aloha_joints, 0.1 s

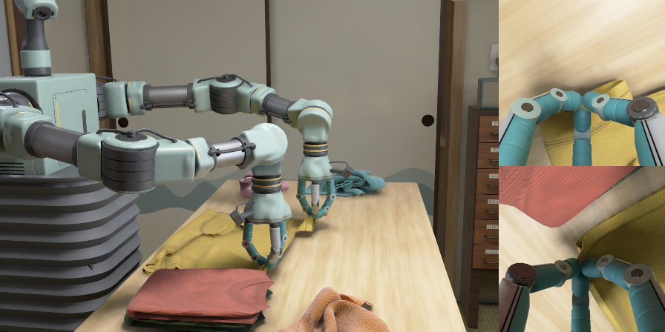R joints 81 25 -85 77 -133 109 77, 583 -143 855, 0 0 -100, -50 87 0, 0, tips 0 -9 143, 7 4 143, -7 3 143. L joints 93 16 -109 51 -103 92 -81, 651 170 869, 0 0 -100, 6 -100 0, 2, tips 0 9 144, 8 -4 143, -8 -4 143. Torso joints 325. Base. Camera 784 -1279 1290, -20 96 -20, 98 20 -3
[1.629, 0.287, -1.911, 0.890, -1.804, 1.612, -1.422, 0.01, 0.000, 0.009, 0.144, 0.008, -0.004, 0.143, -0.008, -0.004, 0.143, 1.419, 0.431, -1.477, 1.337, -2.326, 1.898, 1.337, 0.00, 0.000, -0.009, 0.143, 0.007, 0.004, 0.143, -0.007, 0.003, 0.143, 0.325, 0.000, 0.000, 0.000]

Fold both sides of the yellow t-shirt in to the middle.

[1.678, 0.334, -1.909, 1.013, -1.813, 1.635, -1.306, 0.07, 0.000, -0.007, 0.133, -0.014, 0.008, 0.127, 0.013, 0.008, 0.127, 1.434, 0.445, -1.476, 1.379, -2.323, 1.919, 1.355, 0.07, 0.000, 0.007, 0.134, -0.014, -0.008, 0.127, 0.013, -0.007, 0.127, 0.325, 0.000, 0.000, 0.000]
